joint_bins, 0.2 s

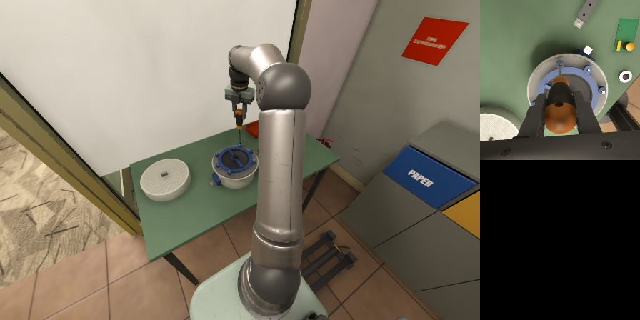R joints 34 31 18 74 -10 76 37, 577 -225 297, 0 0 -100, -80 -60 0, 31. Torso joints 511. Base. Camera 1 110 722, 59 -34 -73, -50 -86 0

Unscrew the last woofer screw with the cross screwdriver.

138 129 144 128 120 130 41 49 128 128 128 128
